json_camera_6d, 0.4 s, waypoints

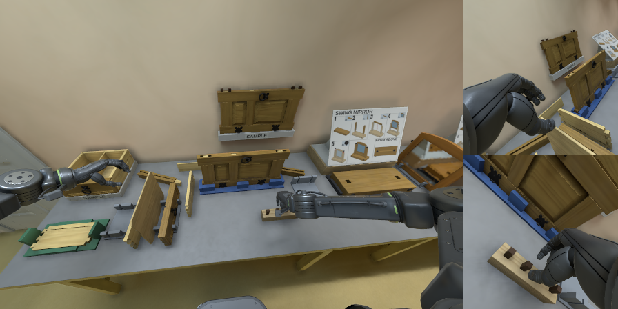R 205 225 661, 1 75 66, -11 -66 75, 12, tips 12 22 105, 13 57 105, 5 36 63, -8 34 55, -18 33 50. L -369 76 523, 53 47 71, -31 88 -35, 35, tips 13 -16 104, 17 -63 105, 3 -64 105, -10 -64 102, -23 -66 92. Base. Head -5 43. Camera 716, 0 -73 -68
{"right": {"position": [0.205, 0.225, 0.661], "rotation": [-0.994, 0.078, -0.075, -0.108, -0.657, 0.746], "gripper": 0.012, "thumb": [0.012, 0.022, 0.105], "index": [0.013, 0.057, 0.105], "middle": [0.005, 0.036, 0.063], "ring": [-0.008, 0.034, 0.055], "little": [-0.018, 0.033, 0.050]}, "left": {"position": [-0.369, 0.076, 0.523], "rotation": [0.789, 0.028, -0.614, -0.307, 0.884, -0.354], "gripper": 0.035, "thumb": [0.013, -0.016, 0.104], "index": [0.017, -0.063, 0.105], "middle": [0.003, -0.064, 0.105], "ring": [-0.010, -0.064, 0.102], "little": [-0.023, -0.066, 0.092]}, "base": [0.000, 0.000, 0.000], "head": [-0.091, 0.751]}

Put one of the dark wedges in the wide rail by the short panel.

{"right": {"position": [0.203, 0.231, 0.673], "rotation": [-0.995, 0.068, -0.072, -0.099, -0.677, 0.729], "gripper": 0.009, "thumb": [0.012, 0.025, 0.104], "index": [0.013, 0.055, 0.105], "middle": [0.005, 0.036, 0.063], "ring": [-0.008, 0.034, 0.055], "little": [-0.018, 0.033, 0.050]}, "left": {"position": [-0.369, 0.076, 0.523], "rotation": [0.789, 0.028, -0.614, -0.307, 0.884, -0.354], "gripper": 0.035, "thumb": [0.013, -0.015, 0.104], "index": [0.017, -0.063, 0.105], "middle": [0.004, -0.064, 0.105], "ring": [-0.010, -0.063, 0.102], "little": [-0.023, -0.065, 0.092]}, "base": [0.000, 0.000, 0.000], "head": [-0.090, 0.751]}
